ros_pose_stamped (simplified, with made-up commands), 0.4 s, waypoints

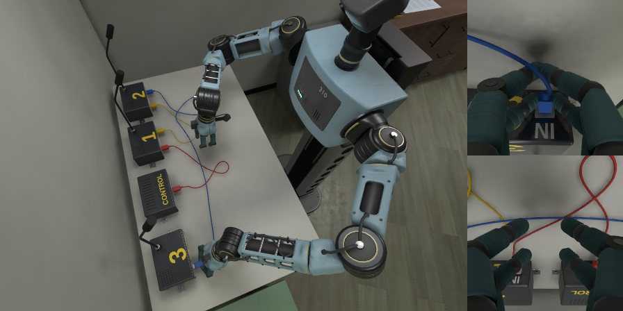R 459 -104 122, 15 0 -99, 0 100 0, 31, tips 19 -23 131, 19 23 131, -19 24 131, -19 -23 131. L 585 303 32, 38 -1 -93, 0 100 -1, 0, tips 18 0 129, 19 -8 133, -19 -12 130, -19 13 130. Base. Camera 549 380 903, -20 -43 -88, -93 36 3
right_pose: {position: {x: 0.4585, y: -0.1039, z: 0.1220}, orientation: {x: -0.001, y: 0.997, z: 0.000, w: 0.074}}
right_gripper: {position: 0.0306}
right_thumb: {thumb_x: 0.0186, thumb_y: -0.0235, thumb_z: 0.1307}
right_index: {index_x: 0.0186, index_y: 0.0233, index_z: 0.1309}
right_middle: {middle_x: -0.0186, middle_y: 0.0237, middle_z: 0.1307}
right_ring: {ring_x: -0.0186, ring_y: -0.0232, ring_z: 0.1307}
left_pose: {position: {x: 0.5849, y: 0.3031, z: 0.0325}, orientation: {x: -0.001, y: 0.981, z: -0.005, w: 0.193}}
left_gripper: {position: 0.0000}
left_thumb: {thumb_x: 0.0183, thumb_y: -0.0002, thumb_z: 0.1294}
left_index: {index_x: 0.0186, index_y: -0.0080, index_z: 0.1326}
left_middle: {middle_x: -0.0186, middle_y: -0.0121, middle_z: 0.1301}
left_ring: {ring_x: -0.0186, ring_y: 0.0133, ring_z: 0.1297}
base: {forward: 0.0000, left: 0.0000, turn_left: 0.000}

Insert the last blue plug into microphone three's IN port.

right_pose: {position: {x: 0.4601, y: -0.1038, z: 0.1212}, orientation: {x: -0.001, y: 0.997, z: 0.000, w: 0.073}}
right_gripper: {position: 0.0316}
right_index: {index_x: 0.0186, index_y: 0.0237, index_z: 0.1310}
right_middle: {middle_x: -0.0186, middle_y: 0.0234, middle_z: 0.1307}
right_ring: {ring_x: -0.0186, ring_y: -0.0228, ring_z: 0.1305}
left_pose: {position: {x: 0.5935, y: 0.3028, z: 0.0326}, orientation: {x: -0.001, y: 0.981, z: -0.005, w: 0.194}}
left_gripper: {position: 0.0005}
left_thumb: {thumb_x: 0.0184, thumb_y: -0.0371, thumb_z: 0.0935}
left_index: {index_x: 0.0186, index_y: 0.0425, index_z: 0.0666}
left_middle: {middle_x: -0.0186, middle_y: 0.0370, middle_z: 0.0753}
left_ring: {ring_x: -0.0186, ring_y: -0.0359, ring_z: 0.0769}
base: {forward: 0.0001, left: 0.0000, turn_left: 0.000}
